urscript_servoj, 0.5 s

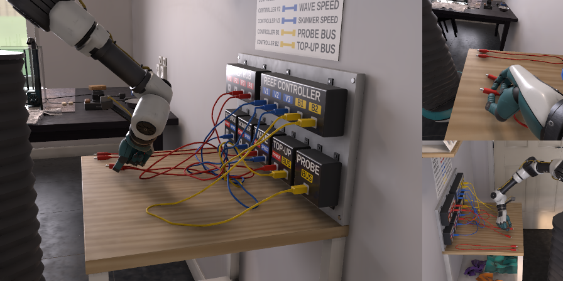R joints -38 73 71 142 -64 -81, 147 -496 19, -27 40 -87, 82 58 1, 1, tips 18 34 106, 19 56 108, 6 43 67, -10 40 60, -21 40 54. Torso joints 454. Base. Camera -513 -1307 373, 76 59 -26, 62 -79 1
servoj([-0.6663, 1.2757, 1.2398, 2.4736, -1.1156, -1.4129])
rq_move(253)
set_thumb([0.018, 0.034, 0.106])
set_index([0.019, 0.056, 0.108])
set_middle([0.006, 0.043, 0.067])
set_ring([-0.010, 0.040, 0.060])
set_little([-0.021, 0.040, 0.054])
set_torso([0.454])
set_base([0.000, 0.000, 0.0000])

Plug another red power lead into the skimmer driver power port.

servoj([-0.7899, 1.4087, 1.2566, 2.6731, -1.0886, -1.4882])
rq_move(254)
set_thumb([0.018, 0.041, 0.103])
set_index([0.020, 0.050, 0.104])
set_middle([0.006, 0.044, 0.063])
set_ring([-0.010, 0.041, 0.057])
set_little([-0.021, 0.041, 0.052])
set_base([0.000, 0.000, 0.0001])
